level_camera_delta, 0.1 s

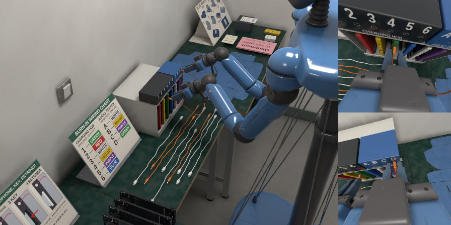R 89 1150 1842, -74 59 34, 42 0 91, 17. L 24 1218 1682, -71 62 33, 42 0 91, 17. Base. Camera 1395, 0 62 79, 100 1 0

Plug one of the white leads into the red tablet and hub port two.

R525493488497500493503 L540495481499500498500 B500500500
